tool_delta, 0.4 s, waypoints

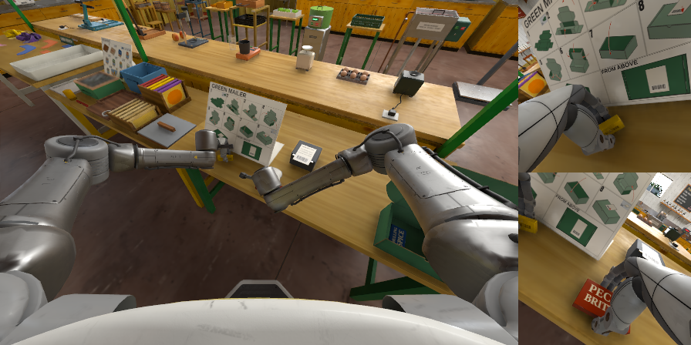R 38 645 434, -9 99 5, 45 -1 89, 58, tips 12 11 134, 25 85 135, 6 86 135, -11 86 131. L -163 639 606, 11 99 1, 1 1 -100, 25, tips 15 -28 134, 25 -68 136, 7 -71 135, -11 -69 132. Base. Head 0 52. Camera 1462, 0 79 62, 100 0 0

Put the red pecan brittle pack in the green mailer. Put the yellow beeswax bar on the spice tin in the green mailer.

R500500500500500500482t501503499i500498500m500493500r499498500 L500500500500500500485t501494500i500510499m500508500r500510499 B500500500 E500500
